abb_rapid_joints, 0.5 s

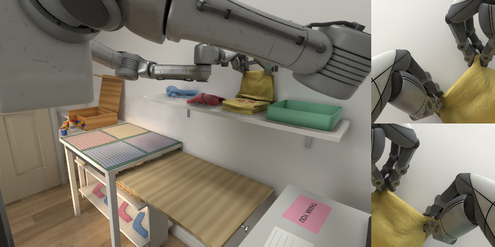R joints 54 53 -39 92 -160 30 -134, 828 -185 1266, 73 16 -66, 61 27 75, 0, tips 17 39 134, 27 54 136, 6 54 137, -11 51 131. L joints 65 21 -65 81 -17 -55 80, 824 -79 1265, 74 -11 -66, -63 23 -74, 0, tips 17 -39 134, 25 -53 135, 7 -53 136, -11 -51 131. Torso joints 907. Base. Camera -69 -563 1299, 70 66 -29, 69 -72 2
T_ROB_R: MoveAbsJ [54.0,53.3,-39.5,91.8,-159.8,29.5,-134.4], vmax, fine, tool0;
T_ROB_R: g_MoveTo 0.0;
T_ROB_R: Set_thumb [16.7,38.7,133.5];
T_ROB_R: Set_index [26.6,54.1,135.7];
T_ROB_R: Set_middle [5.7,54.3,136.7];
T_ROB_R: Set_ring [-11.5,51.3,131.5];
T_ROB_L: MoveAbsJ [65.3,21.3,-64.7,80.9,-16.7,-54.5,79.8], vmax, fine, tool0;
T_ROB_L: g_MoveTo 0.0;
T_ROB_L: Set_thumb [16.7,-39.1,133.5];
T_ROB_L: Set_index [24.9,-53.0,135.4];
T_ROB_L: Set_middle [6.5,-52.8,135.8];
T_ROB_L: Set_ring [-11.4,-51.0,131.5];
Set_torso [907.0];
Set_base [0.0,0.0,0.0];

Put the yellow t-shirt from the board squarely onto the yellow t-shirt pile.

T_ROB_R: MoveAbsJ [49.9,53.3,-37.8,95.2,-161.1,31.1,-134.6], vmax, fine, tool0;
T_ROB_R: Set_thumb [21.4,76.5,114.0];
T_ROB_R: Set_index [18.1,29.3,122.8];
T_ROB_R: Set_middle [5.3,39.3,128.2];
T_ROB_R: Set_ring [-11.5,51.4,130.8];
T_ROB_L: MoveAbsJ [62.2,21.2,-65.2,84.0,-18.1,-56.7,79.8], vmax, fine, tool0;
T_ROB_L: Set_thumb [21.5,-76.5,114.4];
T_ROB_L: Set_index [18.4,-29.6,123.4];
T_ROB_L: Set_middle [5.0,-40.0,128.2];
T_ROB_L: Set_ring [-11.4,-51.2,131.6];
Set_torso [908.1];
Set_base [-0.1,0.0,0.0];
